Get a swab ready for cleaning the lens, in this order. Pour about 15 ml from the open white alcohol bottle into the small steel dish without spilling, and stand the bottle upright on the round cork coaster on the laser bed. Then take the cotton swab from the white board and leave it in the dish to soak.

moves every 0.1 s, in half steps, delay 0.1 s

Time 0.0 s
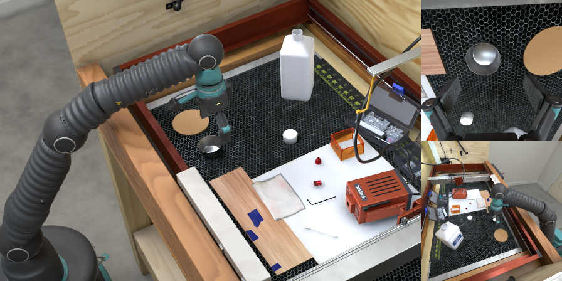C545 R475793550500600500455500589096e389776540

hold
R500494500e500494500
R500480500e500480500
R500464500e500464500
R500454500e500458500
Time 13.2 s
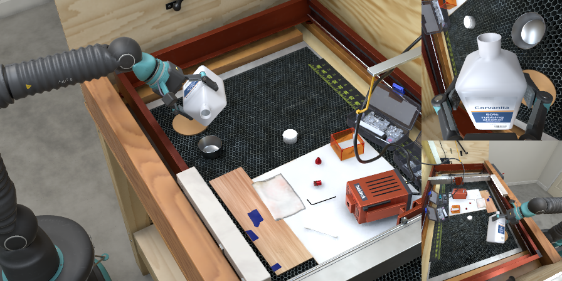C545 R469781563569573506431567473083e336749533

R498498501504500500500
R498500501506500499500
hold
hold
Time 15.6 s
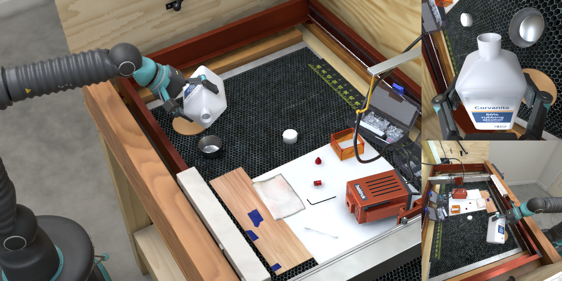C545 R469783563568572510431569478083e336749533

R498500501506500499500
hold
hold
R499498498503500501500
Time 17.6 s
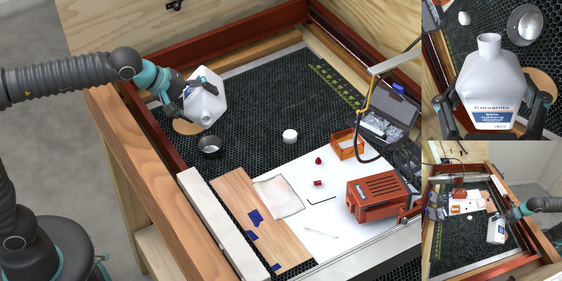C545 R469784563568572514431569481083e335749533

hold
hold
hold
hold
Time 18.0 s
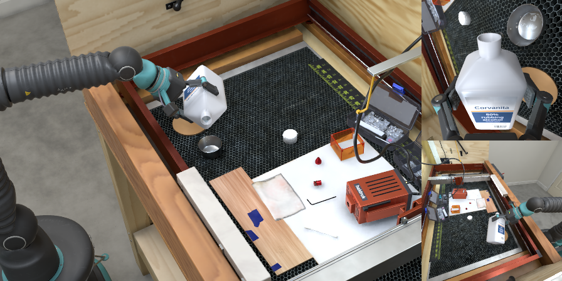C545 R469784563568572514431569481083e335749533

hold
hold
hold
hold
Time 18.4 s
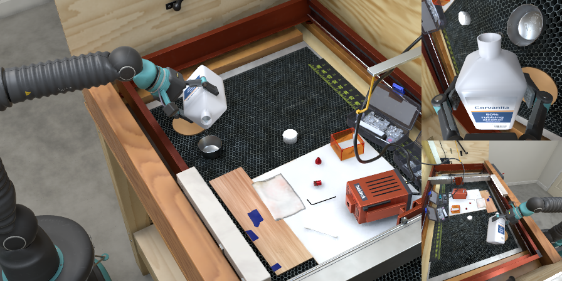C545 R469784563568572514431569481083e335749533

hold
hold
R498496501504500500500
hold
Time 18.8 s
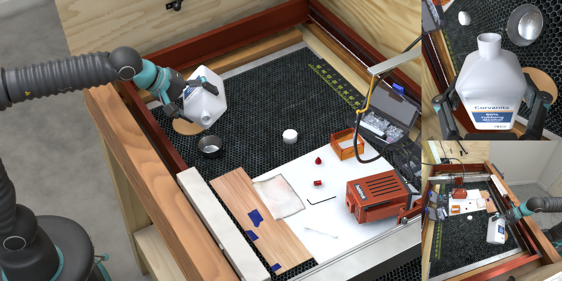C545 R469784563568572514431569481083e335749533

R500496500502500499500
hold
hold
hold
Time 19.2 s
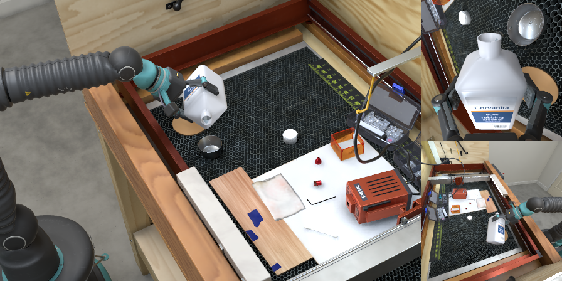C545 R469784563568572514431570481083e335749533

hold
hold
hold
hold
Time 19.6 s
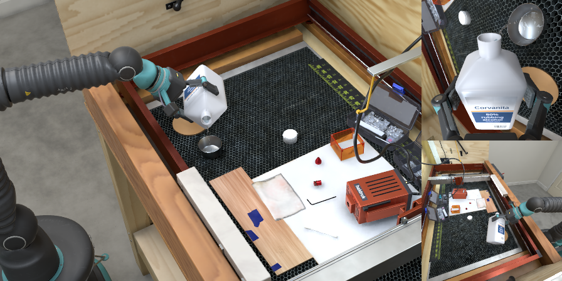C545 R469784563568572514431570481083e335749533

hold
hold
R497496499504500500500
hold
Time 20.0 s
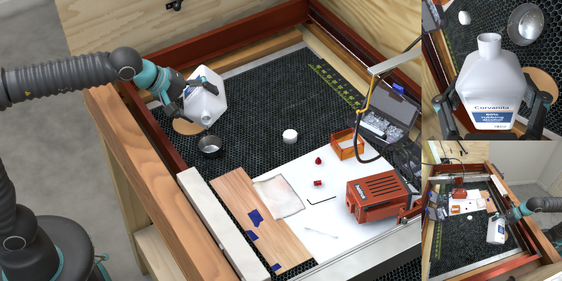C545 R469784563568572514431570481083e335749533

hold
hold
hold
hold
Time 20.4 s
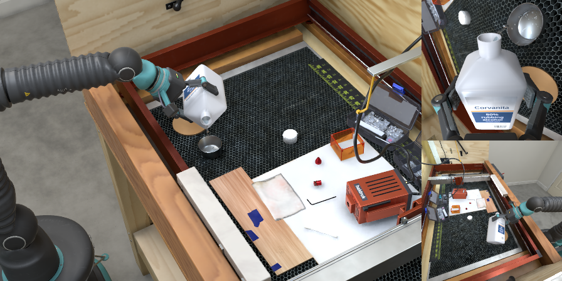C545 R469784563568572515431570482083e335749533

R500498500
hold
hold
hold
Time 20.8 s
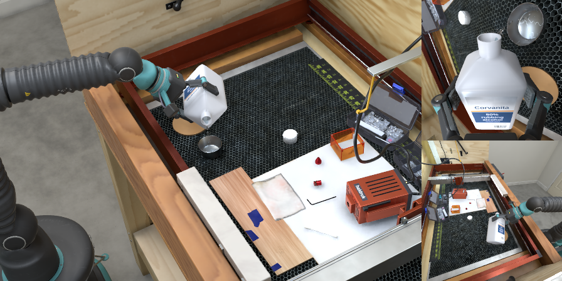C545 R469784563568572515431570482083e335749533

hold
hold
hold
R498496501
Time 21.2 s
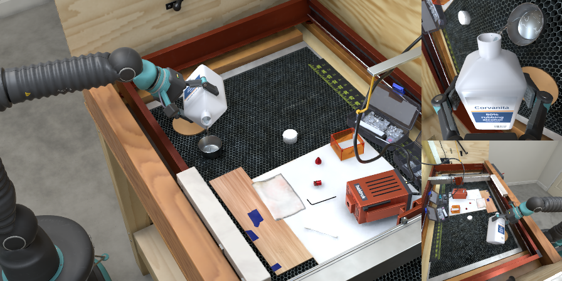C545 R469784563568572515431570482083e335749533

R498494501496500500500
R498492501490500498500
R500492500
R498492501497500499500
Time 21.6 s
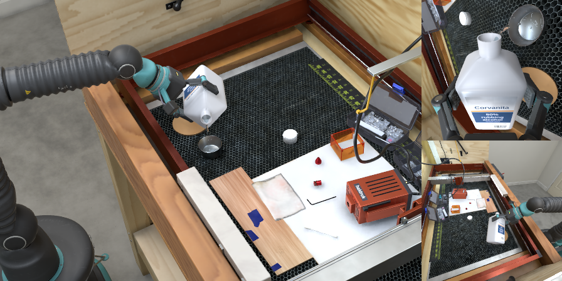C545 R469783563568572512431569479083e335749533

hold
hold
hold
hold
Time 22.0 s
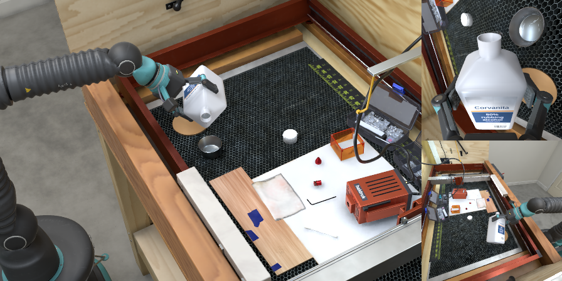C545 R469783563568572510431569477083e336749533

R499488498493500499500
R499478498483500497500
R500472500474500497500
R499470498469500495500
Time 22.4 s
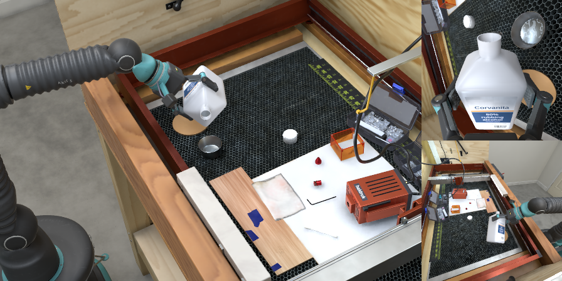C545 R469781563569572505431567473083e336749533

R498472496467500496500
R500472496467500496500
R500470496466498494500
R498468496468496493500
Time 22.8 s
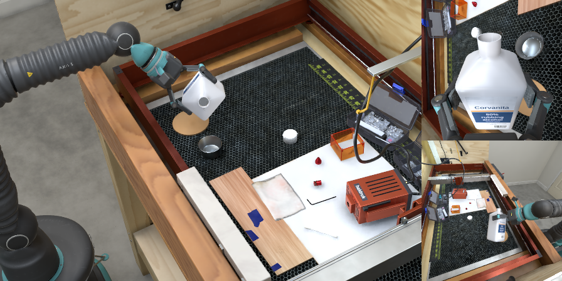C545 R469775562570570487432559456083e339749534

R492474502469492491500
R488482508470486488500
R485486514471482487500
R483490515472480489500
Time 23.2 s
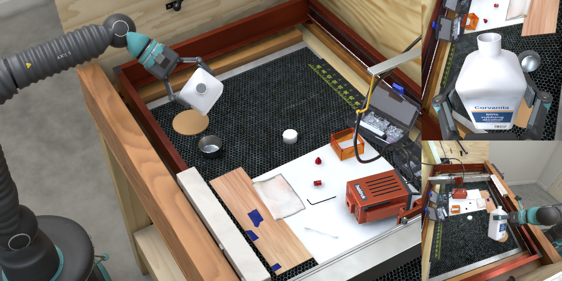C545 R467771562575561474439550439083e338749534

R483492515472480489500
R483490515471480487500
R483492515471478487500
R483494515471478487500
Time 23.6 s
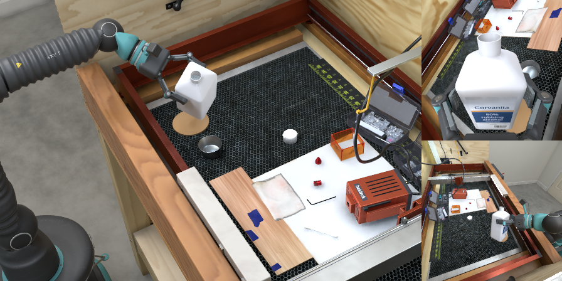C545 R464769565584548474453539421083e333749531

R483496515471480487500
R484500517472480489500
R483504515471480490500
R483506515471480487500
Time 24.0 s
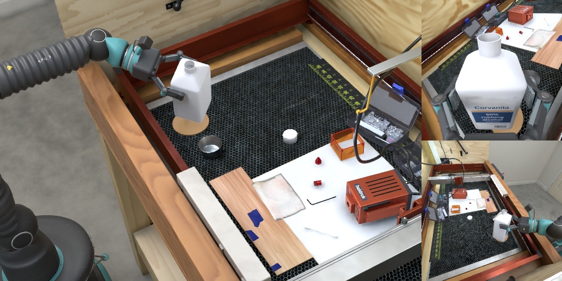C545 R461769569591535478468523408083e328749528

R484506512474482488500
R487506511478484491500
R491502509484488494500
R494502505489492496500
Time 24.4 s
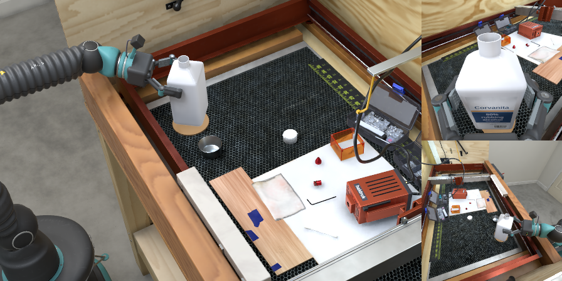C545 R458770572596524484482506402083e324750525

R495500504495496498500
R498498501496498497500
hold
hold
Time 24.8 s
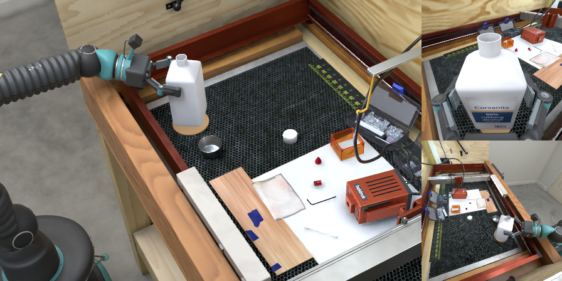C545 R457771573597522487486500401083e323750524

hold
hold
hold
hold
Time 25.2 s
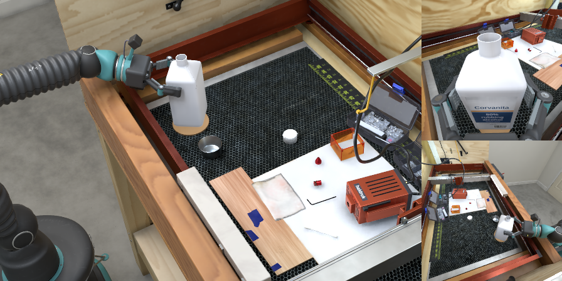C545 R457771573597521487486500401083e323750524

hold
R499510498
R499520498
R500522500
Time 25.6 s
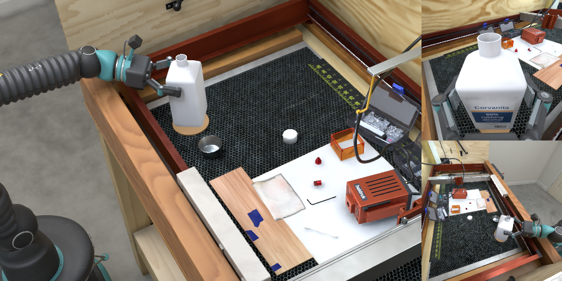C545 R457771572597521487486500401083e323750524

R500516500500500500513
R500508500
hold
hold
